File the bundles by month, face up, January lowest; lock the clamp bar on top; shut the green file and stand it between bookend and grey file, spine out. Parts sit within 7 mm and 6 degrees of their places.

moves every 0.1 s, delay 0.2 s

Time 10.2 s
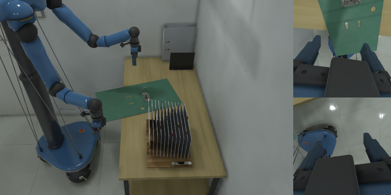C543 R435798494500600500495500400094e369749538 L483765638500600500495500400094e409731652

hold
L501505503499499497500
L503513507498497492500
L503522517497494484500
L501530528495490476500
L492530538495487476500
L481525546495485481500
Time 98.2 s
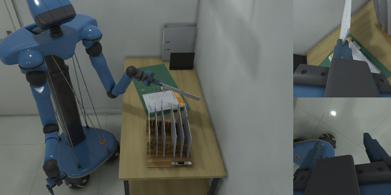C543 R373866441500600500433500426094e350817517 L530780587588547506468569435002e441816610

L472550508527478492500
L471548510528481491500
L475543512525486492500
L482537513520491495500
L488533514515495498500
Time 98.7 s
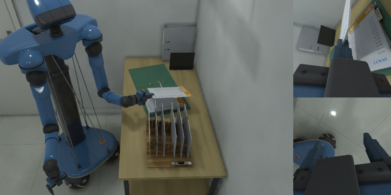C543 R373866441500600500433500426094e350817517 L515807591579518559501596471002e423821615

L493530514512498501500
L496524512508500502500
L497516508505500502500
L499508504503500501500
hold
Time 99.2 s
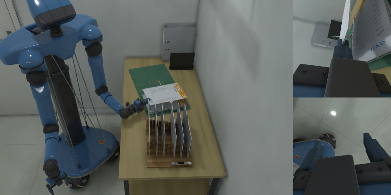C543 R373865441500600500433500426094e350817517 L510824598575502566503600494002e417822621

L500500500501500499500
hold
hold
L499501500
L499503501
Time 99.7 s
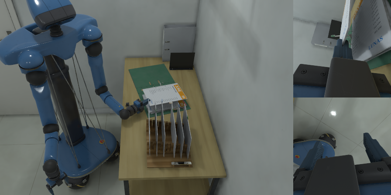C543 R373866441500600500433500426094e350817517 L510825598575501566502600496002e417822622

L499507501500500499500
L500510500500500498500
L500511500496500498500
L500512500492500497500
L499510500491500497500
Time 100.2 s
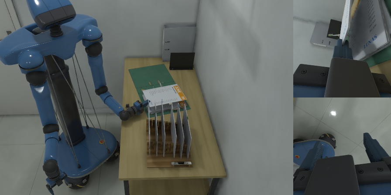C543 R373866441500600500433500426094e350817517 L510829598575501566504600495002e417822622

L499507501492500497500
L500503501495500498500
hold
L500499500500500499500
hold
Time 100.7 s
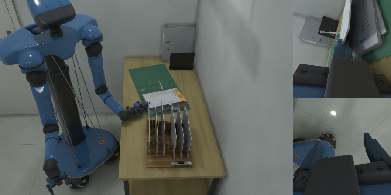C543 R373866441500600500433500426094e350817517 L510833598575507566507598481002e417822622

L499499500500500499511
L499499500500500500500
hold
hold
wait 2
L495502499498500502500
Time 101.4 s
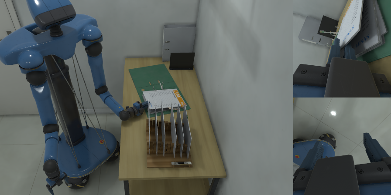C543 R373866441500600500433500426094e350817517 L510833598575507566507598481013e417822622

L488504497496500504500
L481503495494500506500
L476500493493500508500
L480491493494501507500
L489483493494503505500
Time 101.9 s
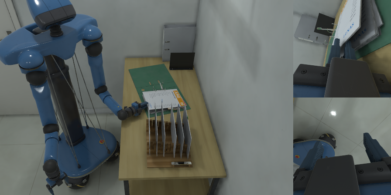C543 R373866441500600500433500426094e350817517 L505834597574515565502597475013e415822624

L505480492492508506500
L521481488488513508500
L536484484484519510500
L545487480480524512500
L546488478479526512500
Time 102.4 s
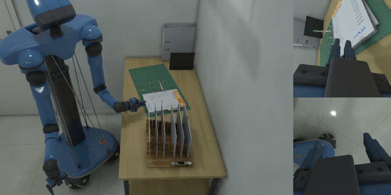C543 R373866441500600500433500426094e350817517 L504826592578535552485591461013e414822626

L545486477479526512500
L543486478479525512500
L542486479479524512500
L542486479479524512500
L542485479479525512500
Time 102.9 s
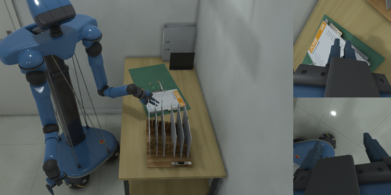C543 R373866441500600500433500426094e350817517 L528819580577563495444564447013e424821620

L542484479478526513500
L542483480478527513500
L538483482480525512500
L533484485482522511500
L529485487484519510500
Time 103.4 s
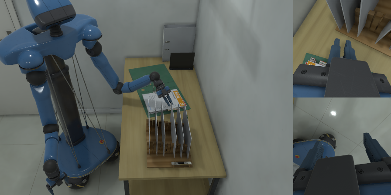C543 R373866441500600500433500426094e350817517 L551811569545564438411529464013e455811619

L525487489486516509500
L521490491488514508500
L516492493491510506500
L510494496495506504500
hold
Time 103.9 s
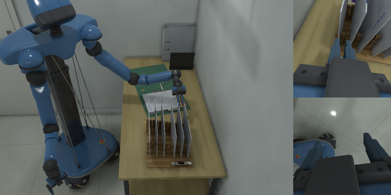C543 R373866441500600500433500426094e350817517 L566803562509546412400505493013e483790621

hold
L499500501500500500500
hold
L501501498
L501503493
